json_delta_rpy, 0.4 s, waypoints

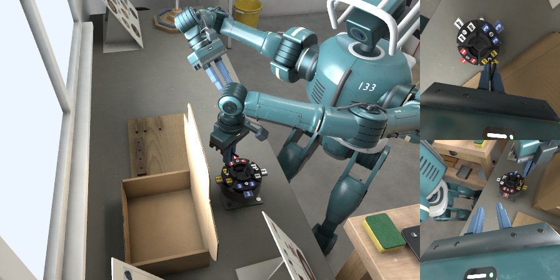R 337 -275 277, 0 71 -70, 100 0 0, 28. L 484 -126 174, 0 1 -100, 100 2 0, 5. Base. Camera 985 250 878, -52 -47 -71, -68 74 2

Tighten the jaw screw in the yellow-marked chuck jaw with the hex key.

{"left": {"position": {"x": -1.0, "y": -0.1, "z": -9.5}, "rotation": {"roll": 0.0, "pitch": 0.0, "yaw": -0.2}, "grip": 0.00}}
